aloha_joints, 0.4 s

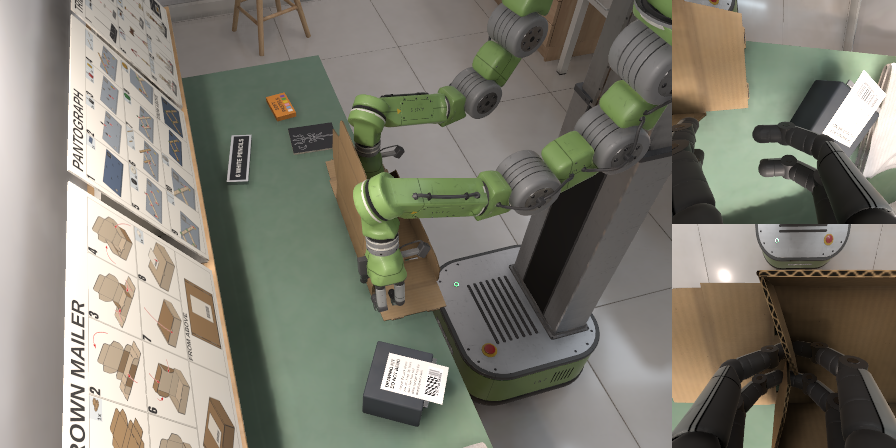R joints -13 7 12 88 129 136 51, 481 -101 813, 1 1 -100, -1 100 1, 0, tips 18 2 142, 18 16 142, -18 7 140, -18 -8 142. L joints 2 9 47 52 112 136 31, 564 292 907, 0 29 -96, 1 96 29, 59, tips 18 -21 120, 18 -95 134, -18 -96 133, -18 -17 119. Torso joints 734. Base. Camera 823 895 1919, -17 -63 -76, -96 27 -1
[0.043, 0.154, 0.814, 0.913, 1.946, 2.366, 0.538, 0.47, 0.018, -0.021, 0.120, 0.018, -0.095, 0.134, -0.018, -0.096, 0.133, -0.018, -0.017, 0.119, -0.233, 0.120, 0.213, 1.544, 2.250, 2.381, 0.898, 0.00, 0.018, 0.002, 0.142, 0.018, 0.016, 0.142, -0.018, 0.007, 0.140, -0.018, -0.008, 0.142, 0.734, 0.000, 0.000, 0.000]

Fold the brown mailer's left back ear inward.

[0.008, 0.300, 0.594, 0.868, 2.075, 2.173, 0.732, 0.52, 0.018, -0.021, 0.115, 0.018, -0.103, 0.129, -0.018, -0.102, 0.129, -0.018, -0.017, 0.119, -0.236, 0.124, 0.186, 1.530, 2.279, 2.334, 0.937, 0.00, 0.018, 0.011, 0.137, 0.018, 0.007, 0.140, -0.018, -0.001, 0.137, -0.018, 0.001, 0.139, 0.733, 0.000, 0.000, 0.000]
